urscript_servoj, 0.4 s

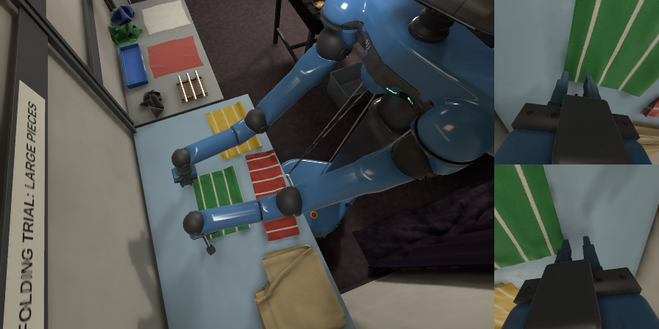R joints -9 46 50 -2 -84 -79, 725 -118 842, 21 0 -98, 98 -2 21, 26. L joints -8 49 45 0 -94 -83, 692 125 843, 0 -1 -100, -100 3 0, 32. Torso joints 626. Base. Camera 550 319 1826, -10 -39 -91, -94 34 -4
servoj([-0.1619, 0.8039, 0.8704, -0.0327, -1.4691, -1.3867]) # right
rq_move(185) # right
servoj([-0.1442, 0.8609, 0.7770, 0.0060, -1.6365, -1.4547]) # left
rq_move(169) # left
set_torso([0.626])
set_base([0.000, 0.000, 0.0000])

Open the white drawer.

servoj([-0.1590, 0.7835, 0.9176, -0.0303, -1.4910, -1.3899]) # right
servoj([-0.1488, 0.8402, 0.8282, 0.0028, -1.6630, -1.4502]) # left
set_base([-0.016, -0.009, 0.0003])
